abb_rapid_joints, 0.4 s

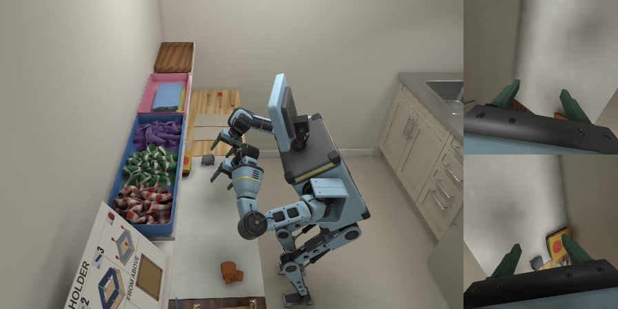R joints 122 29 -58 120 70 -115 -11, 497 -122 293, 55 0 -84, 84 -1 55, 81. L joints 123 28 -60 120 70 -114 -10, 497 109 292, 55 0 -83, -83 0 -55, 81. Torso joints 332. Base. Camera 516 1232 1348, -5 -78 -62, -100 4 2
T_ROB_R: MoveAbsJ [122.2,29.5,-58.4,120.3,70.5,-114.8,-10.9], vmax, fine, tool0;
T_ROB_R: g_MoveTo 80.6;
T_ROB_L: MoveAbsJ [123.1,27.9,-60.0,120.0,70.0,-114.2,-9.9], vmax, fine, tool0;
T_ROB_L: g_MoveTo 80.8;
Set_torso [332.2];
Set_base [0.0,0.0,0.0];

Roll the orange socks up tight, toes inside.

T_ROB_R: MoveAbsJ [124.2,29.4,-58.1,120.7,71.3,-115.1,-10.2], vmax, fine, tool0;
T_ROB_L: MoveAbsJ [124.8,28.0,-59.5,120.4,70.9,-114.5,-9.3], vmax, fine, tool0;
Set_torso [314.7];
Set_base [0.1,0.0,0.0];
